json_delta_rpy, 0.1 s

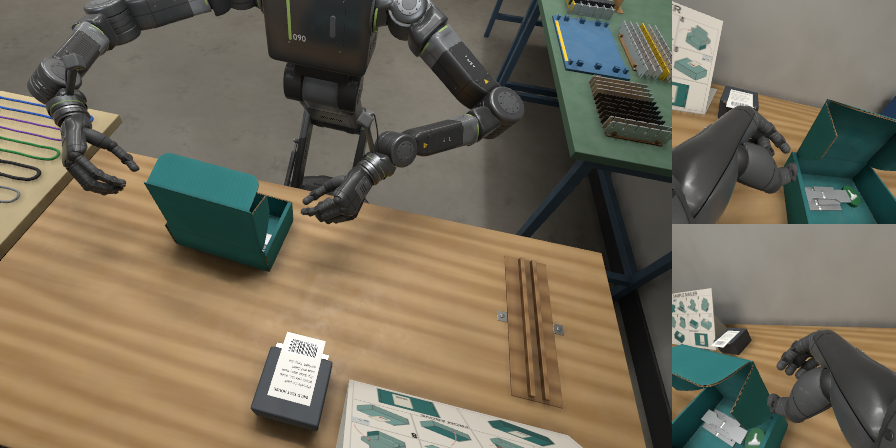R 610 -224 218, 0 78 -63, 99 9 12, 34, tips 15 21 124, 21 69 126, 4 70 125, -12 71 122, -27 75 109. L 538 128 166, 26 -83 -50, -97 -21 -14, 7, tips 15 -30 124, 15 -60 125, 6 -43 74, -10 -40 66, -21 -39 60. Base. Camera 974 277 762, -56 -11 -82, -26 96 5

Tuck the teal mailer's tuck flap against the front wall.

{"right": {"position": {"x": 4.0, "y": 6.7, "z": 7.5}, "rotation": {"roll": -2.9, "pitch": -1.5, "yaw": 2.3}, "grip": 0.27, "thumb": {"thumb_x": -0.5, "thumb_y": 1.1, "thumb_z": 0.0}, "index": {"index_x": 0.0, "index_y": -1.7, "index_z": 0.0}, "middle": {"middle_x": 0.0, "middle_y": -1.4, "middle_z": 0.0}, "ring": {"ring_x": 0.0, "ring_y": -1.6, "ring_z": 0.0}}, "left": {"position": {"x": -9.3, "y": -0.4, "z": -2.6}, "rotation": {"roll": 2.7, "pitch": -2.7, "yaw": 1.2}, "grip": 0.04, "thumb": {"thumb_x": 0.0, "thumb_y": 7.6, "thumb_z": 0.0}}}
